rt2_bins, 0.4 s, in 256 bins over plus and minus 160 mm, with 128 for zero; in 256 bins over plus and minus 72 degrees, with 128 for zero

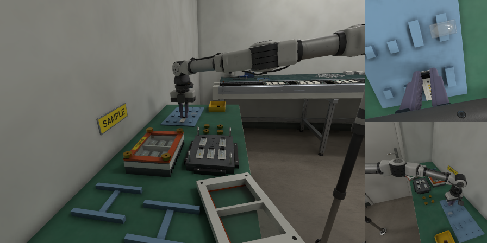R 859 -319 33, 0 -1 -100, -96 29 -1, 14. Base. Camera 868 574 346, 0 -93 -36, -100 2 -6

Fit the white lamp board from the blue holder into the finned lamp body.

0 128 128 142 128 128 128 255 128 128 128
